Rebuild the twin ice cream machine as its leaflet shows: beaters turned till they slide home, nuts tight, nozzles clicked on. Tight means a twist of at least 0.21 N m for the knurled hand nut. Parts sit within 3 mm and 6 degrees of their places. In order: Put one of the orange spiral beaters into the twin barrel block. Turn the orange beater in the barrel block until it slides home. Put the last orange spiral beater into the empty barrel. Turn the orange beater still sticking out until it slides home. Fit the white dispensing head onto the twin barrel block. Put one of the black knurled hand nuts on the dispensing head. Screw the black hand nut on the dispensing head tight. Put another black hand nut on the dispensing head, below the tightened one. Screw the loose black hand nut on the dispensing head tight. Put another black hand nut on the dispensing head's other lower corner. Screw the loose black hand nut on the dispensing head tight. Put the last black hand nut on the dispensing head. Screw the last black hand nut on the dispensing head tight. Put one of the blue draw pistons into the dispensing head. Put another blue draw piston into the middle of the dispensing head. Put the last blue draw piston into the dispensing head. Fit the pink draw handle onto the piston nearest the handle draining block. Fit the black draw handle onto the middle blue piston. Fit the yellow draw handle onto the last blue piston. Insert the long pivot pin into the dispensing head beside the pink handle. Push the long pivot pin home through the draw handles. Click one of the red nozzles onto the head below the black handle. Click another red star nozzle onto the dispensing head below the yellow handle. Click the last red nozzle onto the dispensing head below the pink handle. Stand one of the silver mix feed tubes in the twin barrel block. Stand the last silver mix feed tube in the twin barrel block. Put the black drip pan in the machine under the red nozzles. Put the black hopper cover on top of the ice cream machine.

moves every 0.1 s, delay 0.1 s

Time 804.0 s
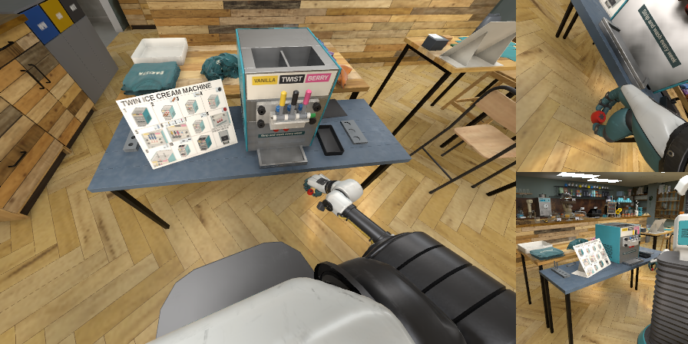C556 R566671348509598515440493580023t515528624i524566626m507567625r490543556l478542551e603602251 E480552

R509452523504500498500
R509460529501500500500m499496498
R509468535498500501500
R510478541495501502500
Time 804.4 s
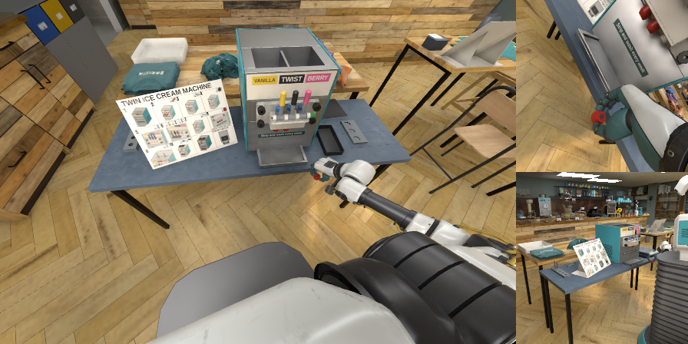C556 R570655360509598517440492579023t515528624i524566626m506566625r490543556l478542551e612587263 E480552

R509486543493500503500
R507492543491500504500
R504495541491500504500
R502496534492500503500
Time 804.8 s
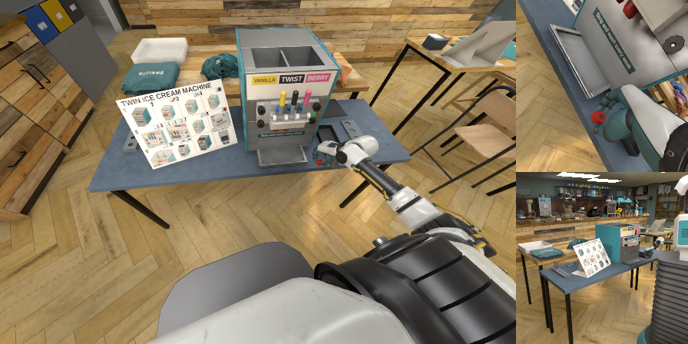C556 R573652376504600505441498580023t515528624i524566626m506566625r490543556l478542551e600598276 E480552

R502496526494499502500
R501497514496499501500
hold
hold
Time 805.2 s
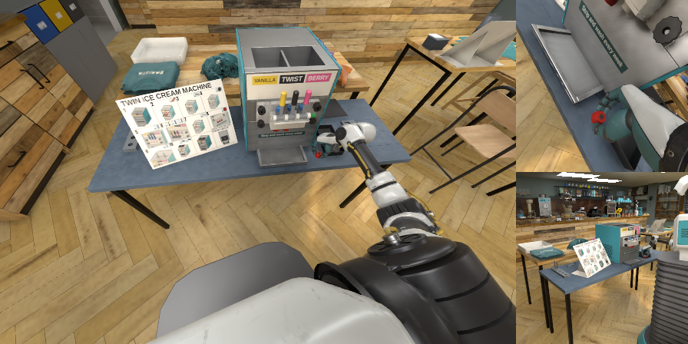C556 R573652383502600498439502580023t515528624i524566626m506566625r490543556l478542551e591602286 E480552

R500497498501501500500
R500497499
hold
hold
R500502499
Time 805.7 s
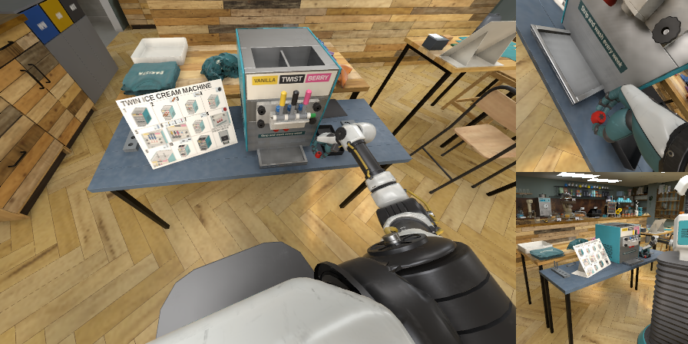C556 R574652383502600499440502580023t515528624i524566626m506566625r490543556l478542551e591601285 E480552

R500506500
R500511500
R499512501501499499500
R499512500
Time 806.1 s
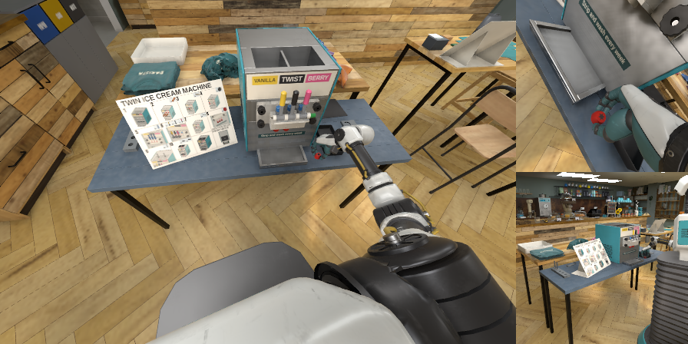C556 R574656384502600499440502580023t515528624i524566626m506566625r490543556l478542551e589603286 E480552

R499508500
R500504500
hold
hold
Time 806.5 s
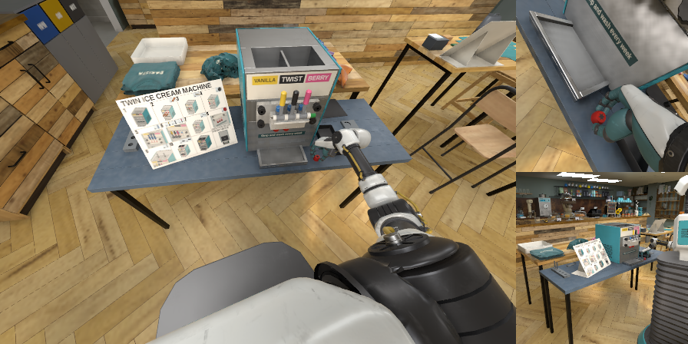C556 R574659384502600500440502580023t515528624i524566626m506566625r490543556l478542551e587605286 E480552

hold
hold
hold
R499497497
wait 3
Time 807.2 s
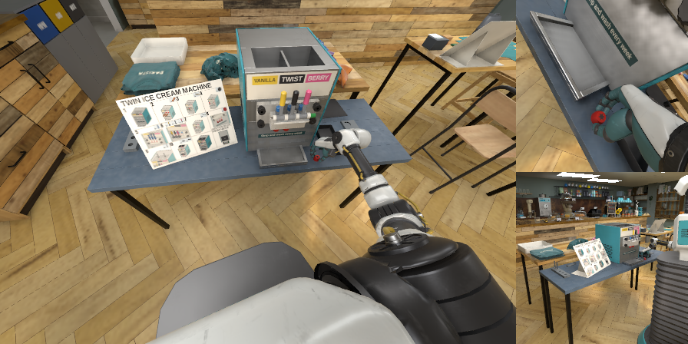C556 R574659384502600500440502580023t515528624i524566626m506566625r490543556l478542551e588604286 E480552

hold
R500499499m501498499
hold
R499500499
R499501499
R499502499
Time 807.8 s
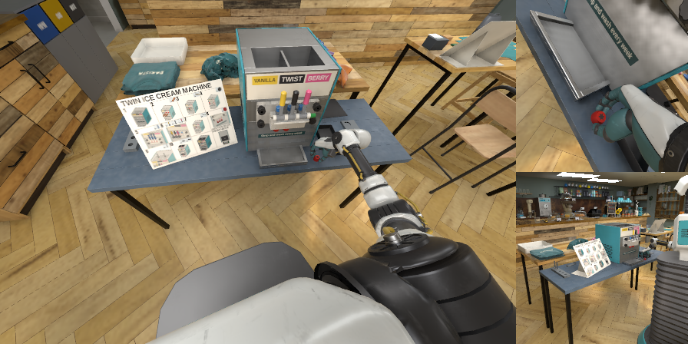C556 R574660384502600500440502580023t515528624i524566626m507566625r490543556l478542551e587605286 E480552

R500501499
R500501499
R500501499
R499498499
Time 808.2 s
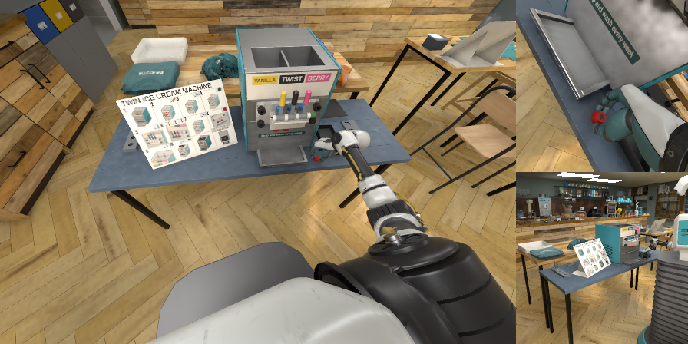C556 R574661384502600500440502580023t515528624i524566626m507566625r490543556l478542551e587605286 E480552

hold
hold
hold
hold
